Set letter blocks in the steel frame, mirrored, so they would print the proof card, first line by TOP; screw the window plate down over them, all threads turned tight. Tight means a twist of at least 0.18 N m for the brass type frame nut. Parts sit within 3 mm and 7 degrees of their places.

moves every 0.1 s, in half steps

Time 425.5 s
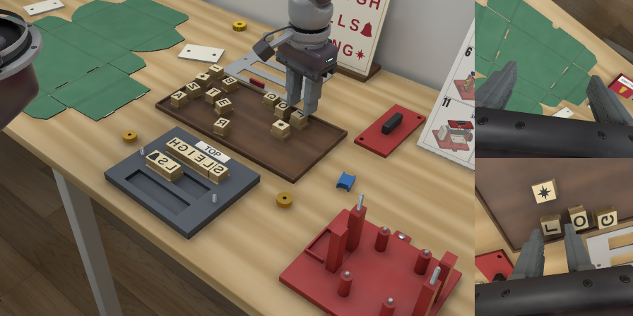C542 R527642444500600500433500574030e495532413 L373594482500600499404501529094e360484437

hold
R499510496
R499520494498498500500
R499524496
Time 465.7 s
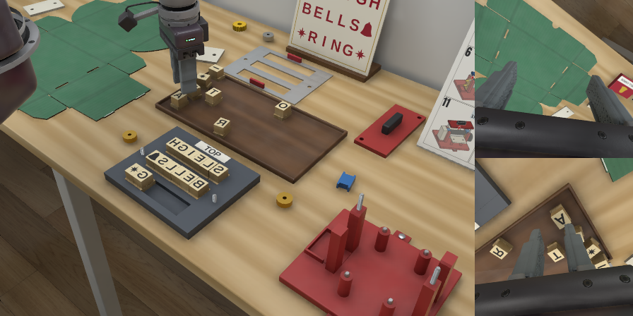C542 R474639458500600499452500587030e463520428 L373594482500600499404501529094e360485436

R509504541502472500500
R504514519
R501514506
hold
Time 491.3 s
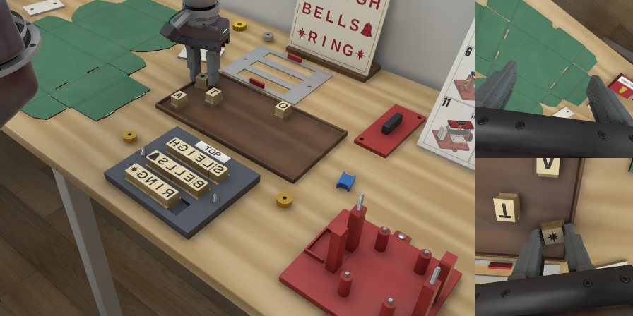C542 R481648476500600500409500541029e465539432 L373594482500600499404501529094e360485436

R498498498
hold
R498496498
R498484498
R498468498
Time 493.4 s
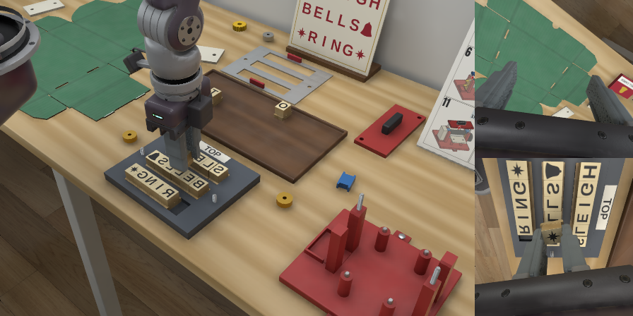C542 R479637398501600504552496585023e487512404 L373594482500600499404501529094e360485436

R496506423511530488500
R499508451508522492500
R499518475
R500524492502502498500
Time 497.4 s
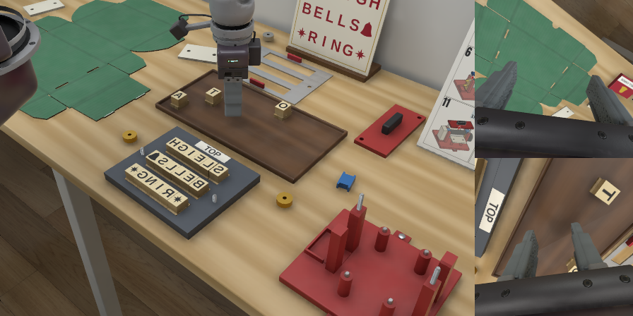C542 R498640446500600499487501599046e480519419 L373594482500600499404501529094e360485436

R541502620502402500500
R538504615504404501500
R534506598504420501500
R526508575502446498500
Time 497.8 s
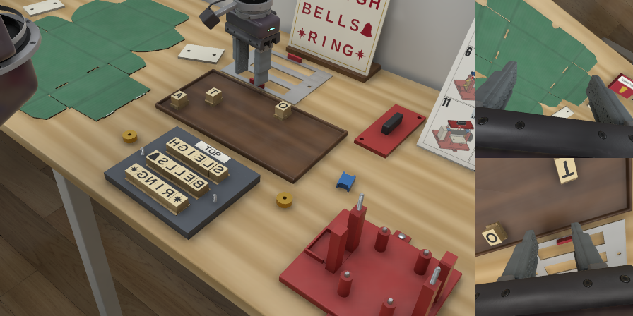C542 R505641470499600499430500571046e479535425 L373594482500600499404501529094e360485436

R518514549502470498500
R507522522502488498500
R501520504
hold
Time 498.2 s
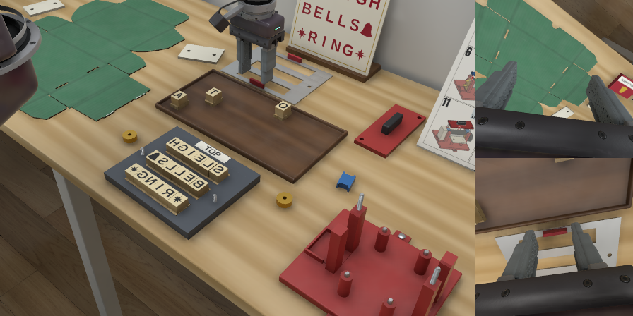C542 R507645474500600499423500564046e478547426 L373594482500600499404501529094e360485436

R500502498502500500500
hold
R498498498
R497502497
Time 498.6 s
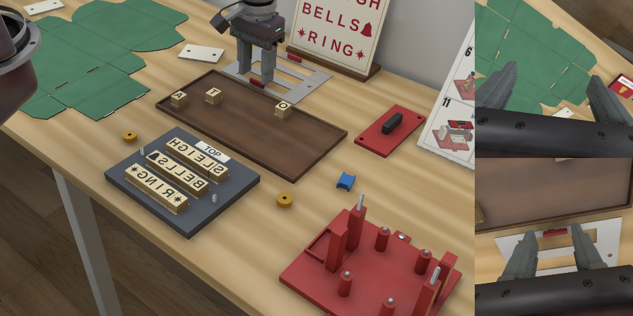C542 R507645475500600500423500564046e478547426 L373594482500600499404501529094e360485436

R495510497
R495514497500500498500
R497514495
R499510496
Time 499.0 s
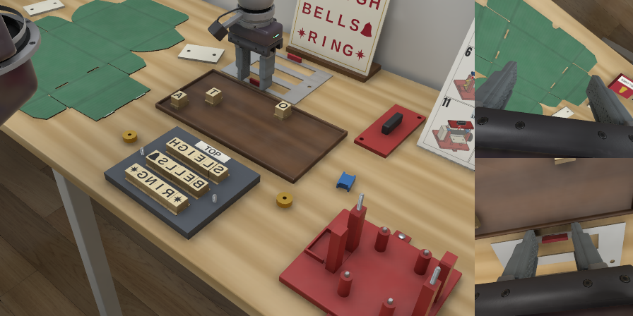C542 R506649474500600500423500564046e478549426 L373594482500600499404501529094e360485436

R498504498
hold
hold
R498496498500500500489
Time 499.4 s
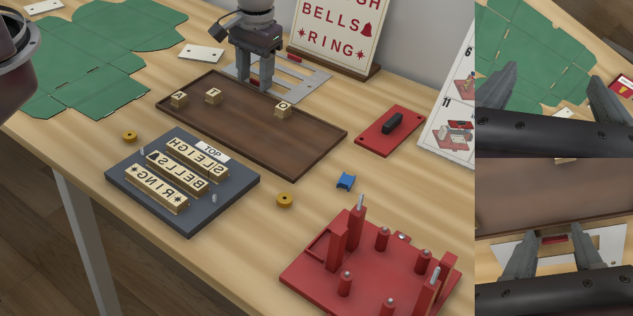C542 R506649474500600500423500564046e478550426 L373594482500600499404501529094e360485436

hold
hold
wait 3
R500498500
R503498505
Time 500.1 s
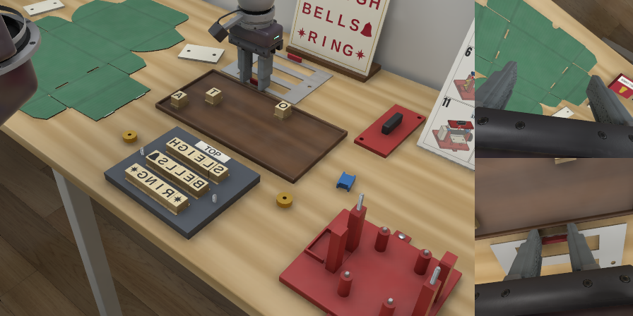C542 R507649474500600500423500564036e478551426 L373594482500600499404501529094e360485436

R507498508
R508498508
R505500505
R502504502
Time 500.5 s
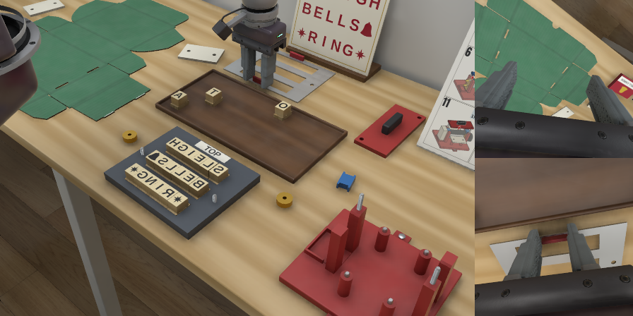C542 R508649476500600500423500564036e477556425 L373594482500600499404501529094e360485436

R498510498
R498512498
R497508497e498514500
R497504497
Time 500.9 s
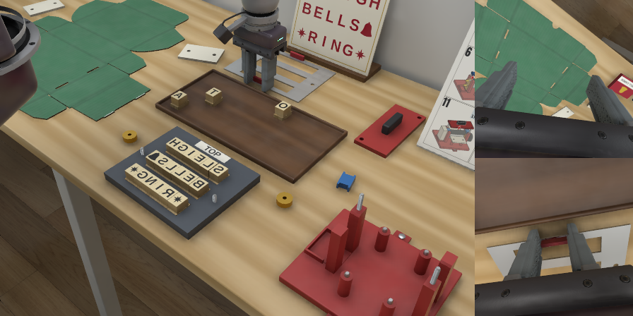C542 R508651476500600500423500564036e477560424 L373594482500600499404501529094e360485436

hold
hold
hold
R497502497500500500490
R497502497500500500490
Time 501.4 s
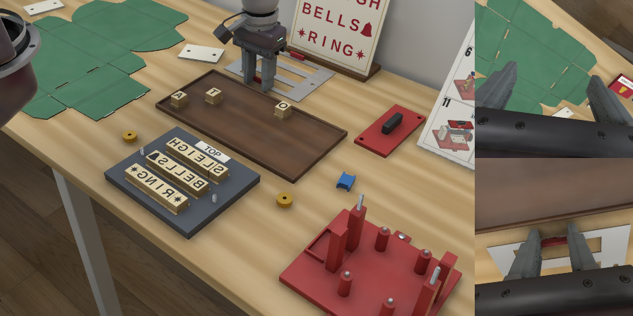C542 R508651476500600500423500564036e477560425 L373594482500600499404501529094e360485436

R497502495500500500490
hold
hold
hold
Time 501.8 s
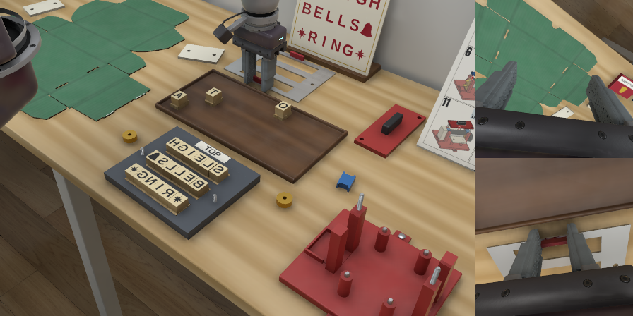C542 R508651476500600500423500564036e477559425 L373594482500600499404501529094e360485436

R497502497500500500510
hold
hold
hold
R497496495
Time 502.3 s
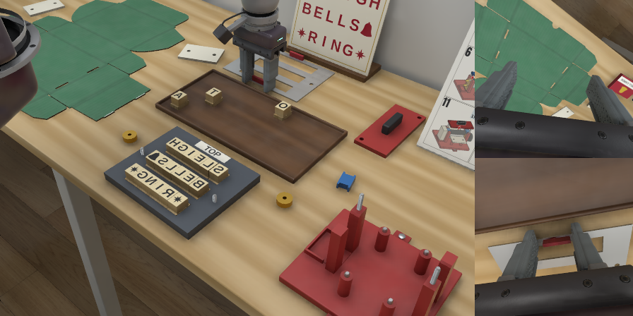C542 R508651477501600501423500564046e477559425 L373594482500600499404501529094e360485436

R497484495
R498472498
R497466495
R495472493498500502500
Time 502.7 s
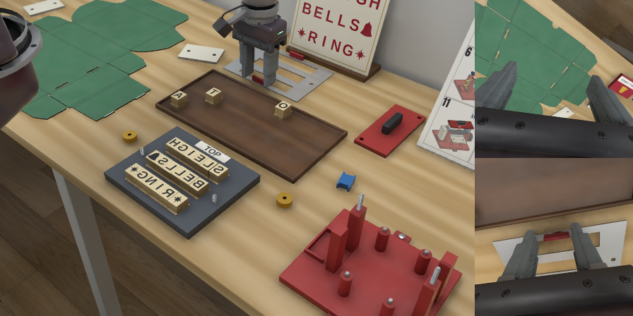C542 R508647476500600501423500564046e478551426 L373594482500600499404501529094e360485436

hold
R497496497500500500500
hold
hold
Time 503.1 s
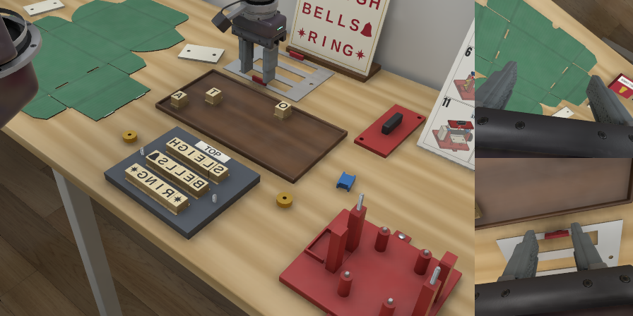C542 R508645476500600500423500564046e478550426 L373594482500600499404501529094e360485436

R498498498
hold
hold
hold
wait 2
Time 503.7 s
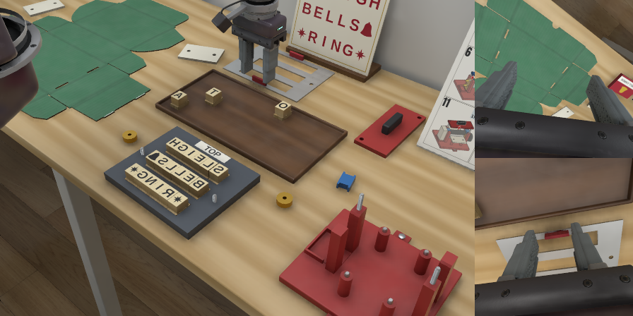C542 R508645476500600500423500564046e478550426 L373594482500600499404501529094e360485436

R497496495
hold
hold
hold
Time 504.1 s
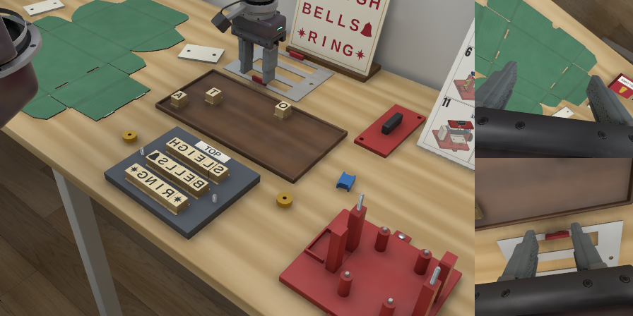C542 R508645476500600500423500564046e478549426 L373594482500600499404501529094e360485436

R498506502
R497514503
R498518502
R498516500
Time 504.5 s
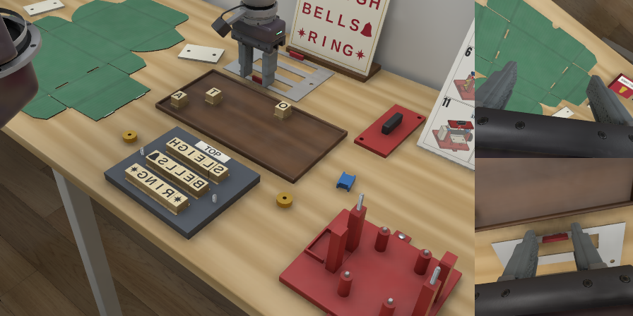C542 R508649476500600500423500564046e477554426 L373594482500600499404501529094e360485436

R497516497
R498512498
hold
R498500498
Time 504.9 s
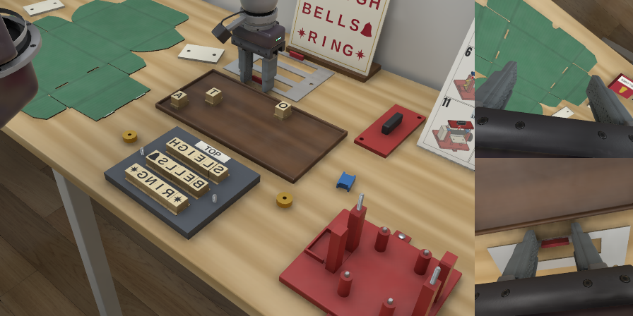C542 R508651477500600500423500564046e477559425 L373594482500600499404501529094e360485436

hold
R497498497500500500460
R497498497500500500460
R498498498500500500462
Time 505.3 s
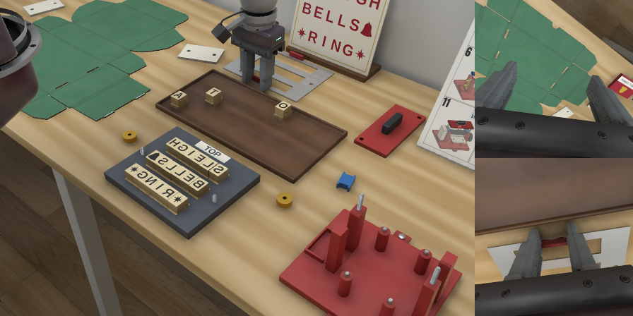C542 R507651477500600500423500564036e477559425 L373594482500600499404501529094e360485436

hold
hold
hold
R499486496
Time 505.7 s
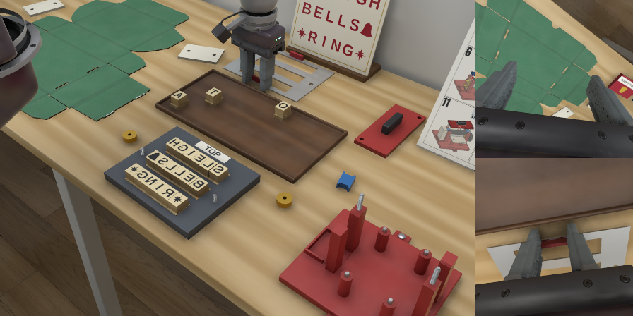C542 R507651477500600500423500564036e477560425 L373594482500600499404501529094e360485436

R499470496
R498454498
R494444490
R481444465
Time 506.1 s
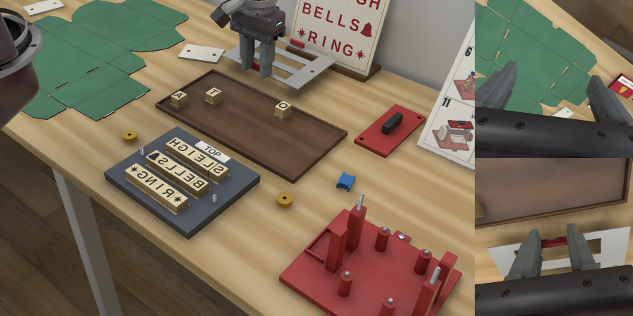C542 R507642475500600500423500564036e478546426 L373594482500600499404501529094e360485436

R465448437
R451458414
R446468400
R444480393
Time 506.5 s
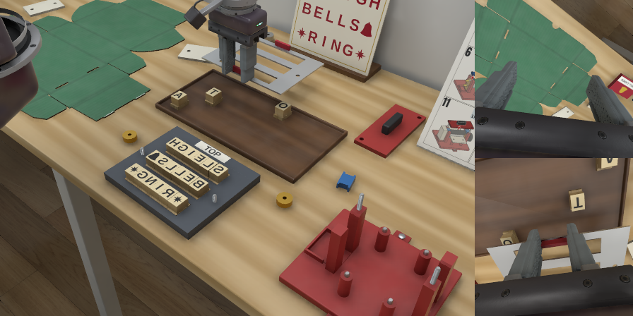C542 R497634456500600501423500564036e477521423 L373594482500600499404501529094e360485436

R442490393
R444496393e496454483 Le502504502
R444498393498502500500
R444498393
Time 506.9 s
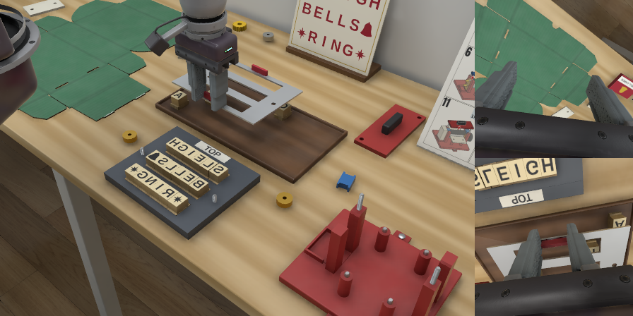C542 R485634433501600500424500565036e475510418 L373594482500600499404501529094e360485436

R442498393
R442498393500500502500
R444502393
R446506394
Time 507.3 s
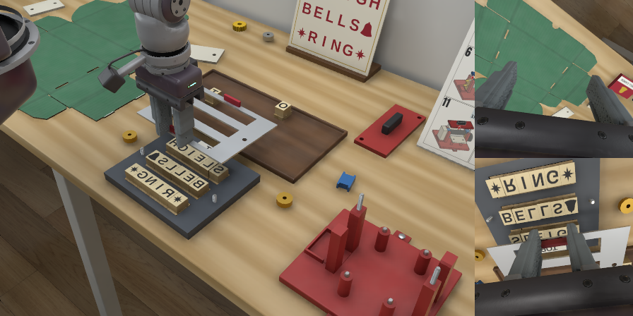C542 R473634410500600501424500565036e475507413 L373594482500600499404501529094e360485436

R445510398
R450514411
R460518430498500500500
R477524456
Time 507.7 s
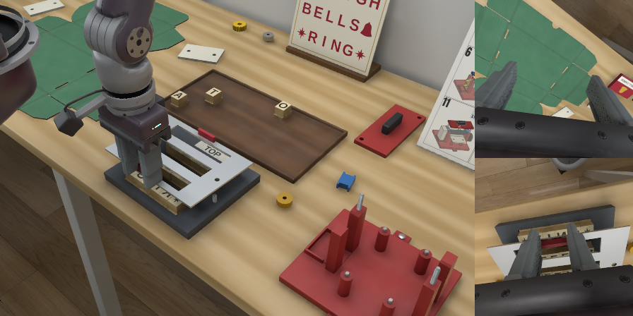C542 R463639392500600500424500565036e478515410 L373594482500600499404501529094e360485436

R490524479
R497514493
hold
R498498500
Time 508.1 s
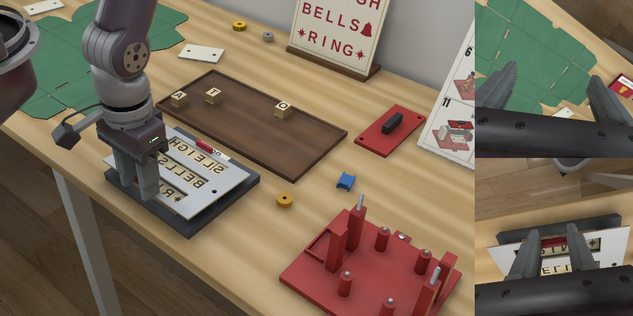C542 R463642391500600499424500565036e479520410 L373594482500600499404501529094e360485436

hold
Re512510513
R500502502507502495500
R499506504512502490500
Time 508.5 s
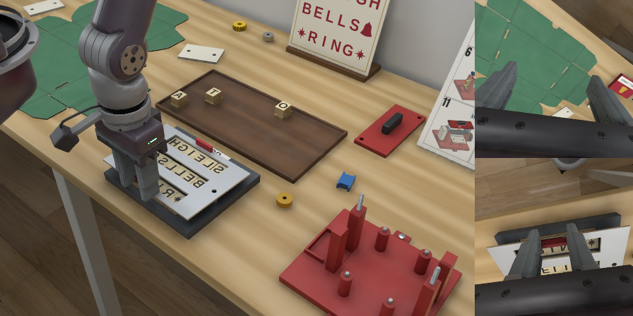C542 R463642391502600502424500566036e480521411 L373594482500600499404501529094e360485436

R498506502
R498504500
hold
hold
hold
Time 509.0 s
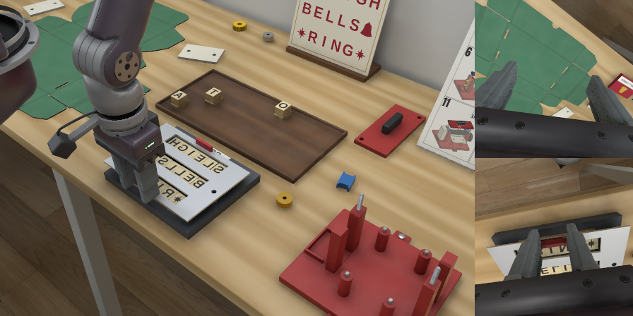C542 R463643392504600504424500566036e479523411 L373594482500600499404501529094e360485436

R500500500502498498500
R500502500
R500502498
R498504498500500498500
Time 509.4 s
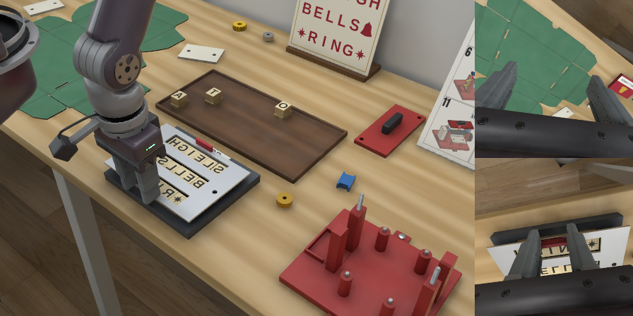C542 R463644392504600505424500565036e479524411 L373594482500600499404501529094e360485436

R498506498
R498508500
R500508500
R500510498
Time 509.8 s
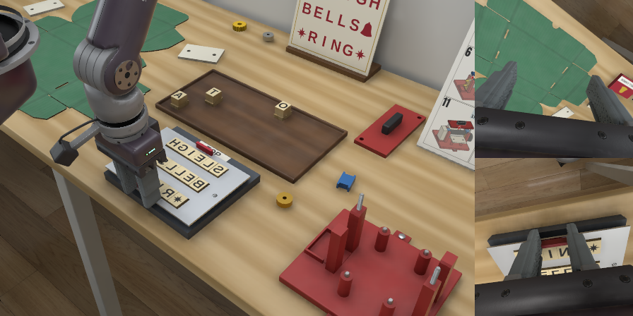C542 R463646392505600505424500565036e479527412 L373594482500600499404501529094e360485436

R498510498
R498506498
R500502500
R500502500
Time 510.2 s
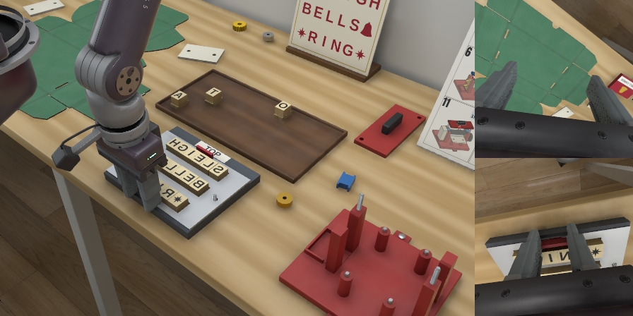C542 R463648392504600505424500565036e479529412 L373594482500600499404501529094e360485436

hold
hold
hold
R500500498500500500510
R498500498500500500509
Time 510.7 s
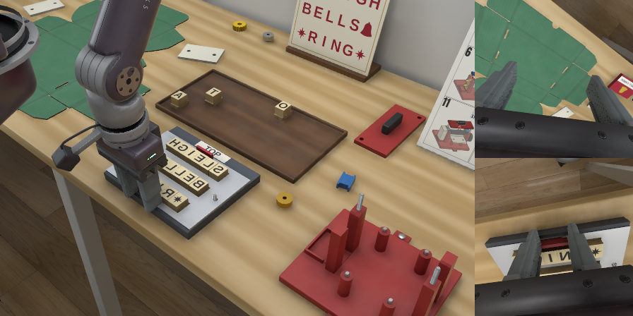C542 R463648392504600505424500565046e480529412 L373594482500600499404501529094e360485436

R498500498
hold
R498494498
R498480498498500502500
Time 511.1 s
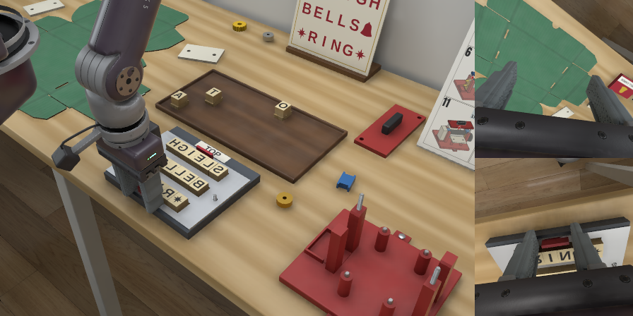C542 R463648392504600505424500565045e480528412 L373594482500600499404501529094e360485436

R497466503498494502500
R495456511498484502500
R490458526495464503490
R486468544493440503500
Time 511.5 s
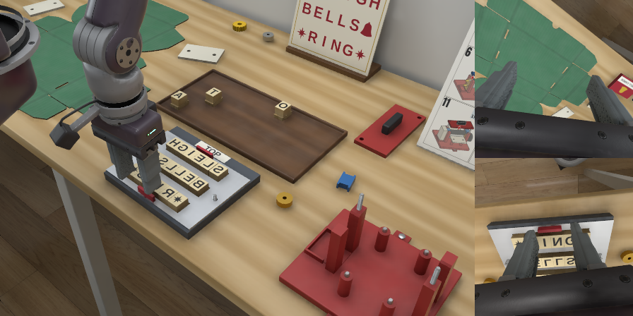C542 R462639395502600503415500553035e475518413 L373594482500600499404501529094e360485436

R483476558495420503500
R479484567497410503500
R478490573498406502500
R479496577500404500500
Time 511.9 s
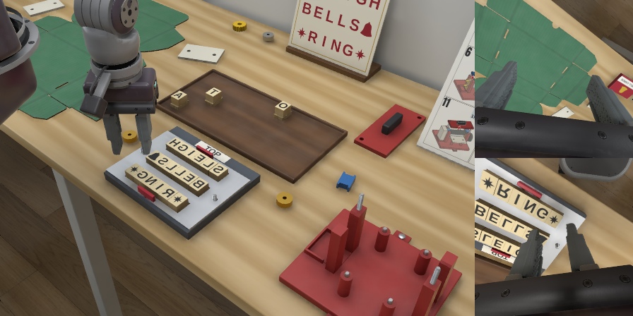C542 R457636409500600500400500490035e462510420 L373594482500600499404501529094e360485436

R478504583500414502500
R474512589500430502500
R476522583502452500500
R481532566502474500500
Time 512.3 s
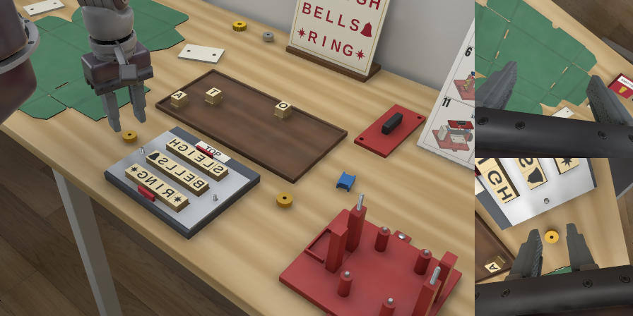C542 R452638428500600499420500440035e451512426 L373594482500600499404501529094e360485436

R489536541502490500500
R497534516502498500500
R500524500
R501510496
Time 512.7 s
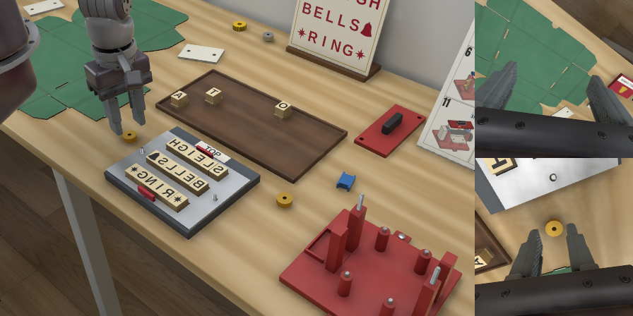C542 R450646434500600500423500436035e450519430 L373594482500600499404501529094e360485436

hold
hold
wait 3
R502500498
hold
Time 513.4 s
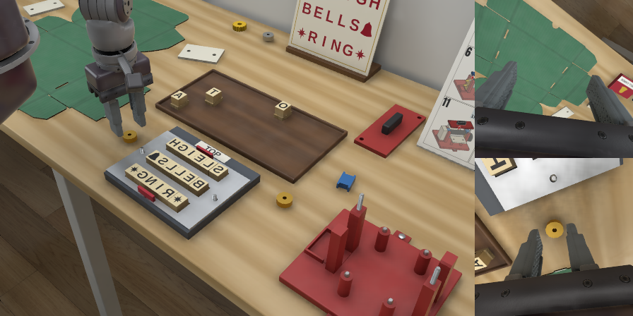C542 R450646434500600500423500437035e450519430 L373594482500600499404501529094e360485436

hold
hold
R496510501500504500500
R494520501500506500500
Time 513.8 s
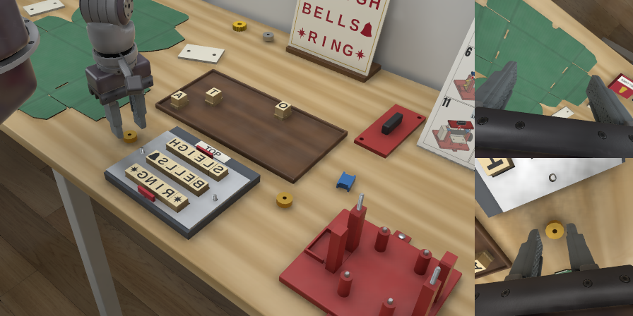C542 R450648434500600500421500438035e450520430 L373594482500600499404501529094e360485436

R496522499500504500500
R498520500
R500512500
R500502498500500500466
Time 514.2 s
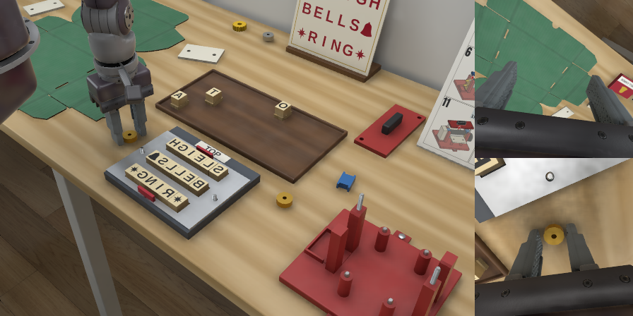C542 R450652434500600500421500439035e449525431 L373594482500600499404501529094e360485436

hold
hold
hold
hold
R500484500
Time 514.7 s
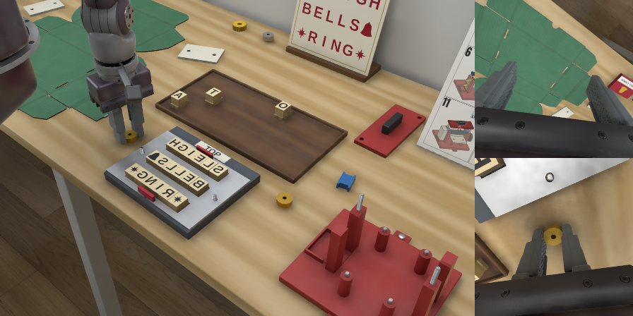C542 R450651434500600500421500439024e449525431 L373594482500600499404501529094e360485436

R500468498
R502444492
R503426484
R509434467
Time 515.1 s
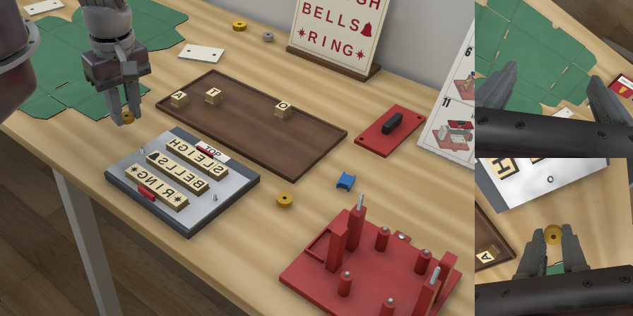C542 R450638432500600500421500439023e450513428 L373594482500600499404501529094e360485436

R513454452500498500500
R514478454500478500500
R513496462498452500500
R508506471498432500500
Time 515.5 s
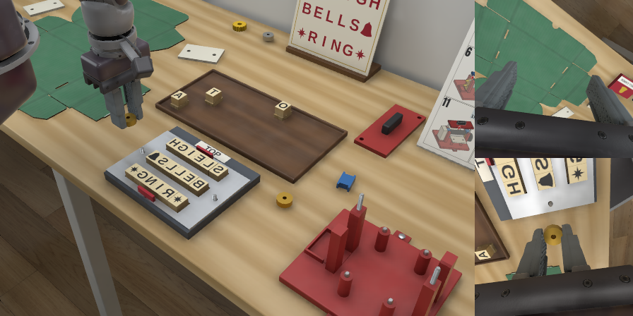C542 R453635423500600500438500421023e453508424 L373594482500600499404501529094e360485436

R505510477500420500500
R504516480500426500500
R504520482500444500500
R502524490500468500500
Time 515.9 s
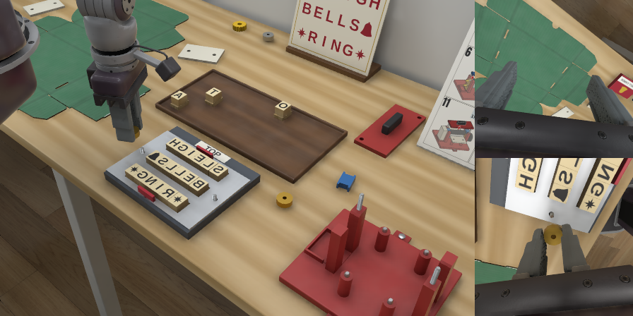C542 R454639420500600499482499402023e456512424 L373594482500600499404501529094e360485436

R499526496
R498516498
hold
hold
hold
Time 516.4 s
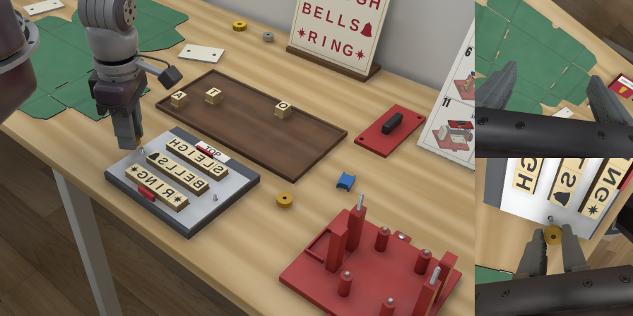C542 R454642419500600499484499401023e456516425 L373594482500600499404501529094e360485436

hold
R509500498502500500500
R515502497
R515502495
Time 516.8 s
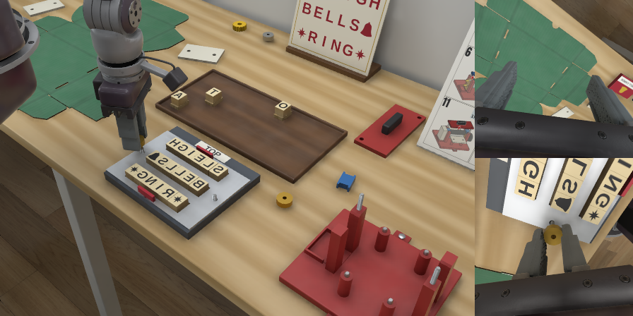C542 R456643419500600500484500401023e458516425 L373594482500600499404501529094e360485436

R511502496
R507502497
R502502498
R498502498
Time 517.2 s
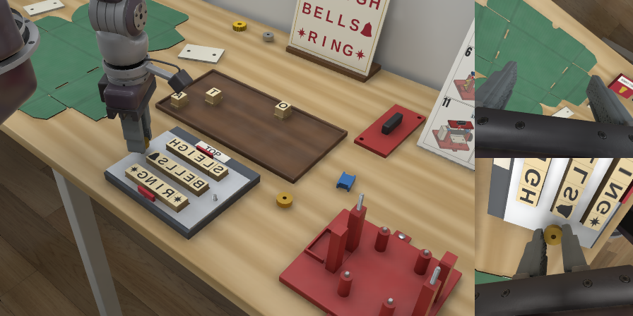C542 R458643419500600500484500401023e460517424 L373594482500600499404501529094e360485436

R498502498
R500502500
R500504500
R498506498
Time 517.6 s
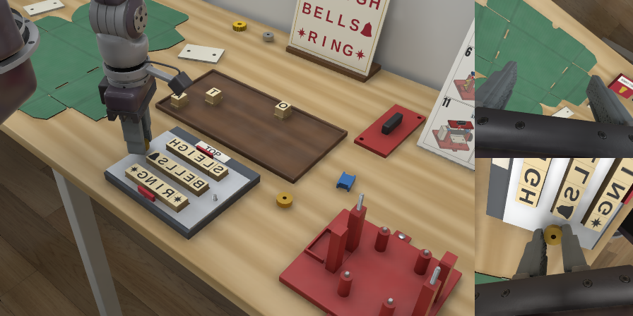C542 R458644419500600500484500401023e460518424 L373594482500600499404501529094e360485436

R498506498
R500504498500514500500
R500504498500532500500
R500502500500556500500
